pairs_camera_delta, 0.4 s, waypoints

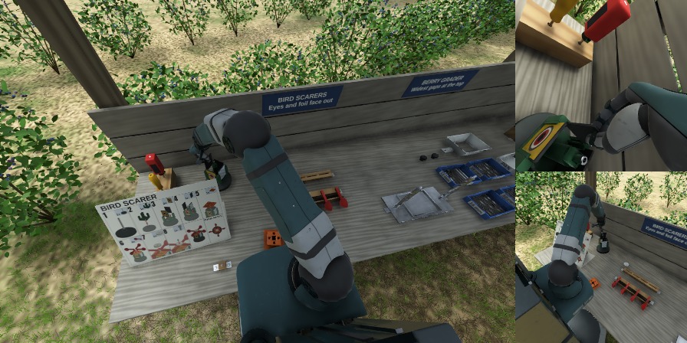R -252 -59 907, 26 44 86, -87 -27 41, 0, tips 15 32 125, 21 46 121, 7 47 119. Base. Camera 852, 0 -60 -80

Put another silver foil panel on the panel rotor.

position x=-5 y=+16 z=+13 rotation rx=+2.0 ry=-1.6 rz=-5.6 thumb thumb_x=+0 thumb_y=+12 thumb_z=-3 index index_x=+0 index_y=-5 index_z=-2 middle middle_x=-2 middle_y=-5 middle_z=-3 | base forward=+0 left=+0 turn_left=+0.0
